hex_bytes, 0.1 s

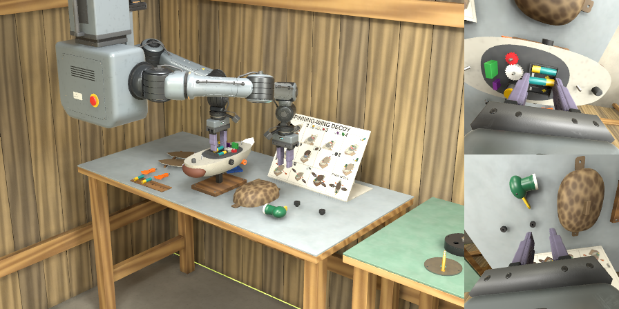R 196 959 2585, 0 100 0, -74 0 67, 33. L -67 955 2784, 0 100 0, -66 0 -75, 48. Base. Camera 1941, 0 34 94, 100 1 0

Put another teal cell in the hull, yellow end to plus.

800800800800800800A6B7FE7FF817800800800990800800800
